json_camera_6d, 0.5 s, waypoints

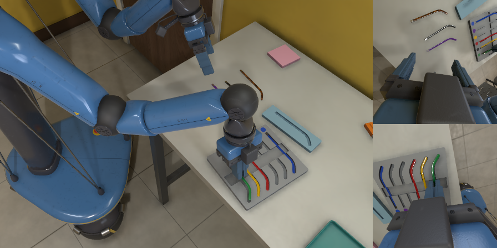R 130 116 842, 11 72 69, -84 43 -32, 5. L 61 -181 963, 36 70 62, -6 68 -73, 94. Camera 784, 0 -59 -81
{"right": {"position": [0.130, 0.116, 0.842], "rotation": [0.525, 0.549, -0.650, -0.844, 0.432, -0.317], "gripper": 0.005}, "left": {"position": [0.061, -0.181, 0.963], "rotation": [0.933, -0.226, -0.280, -0.056, 0.676, -0.734], "gripper": 0.094}}

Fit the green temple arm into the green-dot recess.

{"right": {"position": [0.130, 0.125, 0.853], "rotation": [0.527, 0.547, -0.650, -0.843, 0.435, -0.316], "gripper": 0.000}, "left": {"position": [0.061, -0.180, 0.963], "rotation": [0.933, -0.226, -0.280, -0.056, 0.676, -0.735], "gripper": 0.094}}
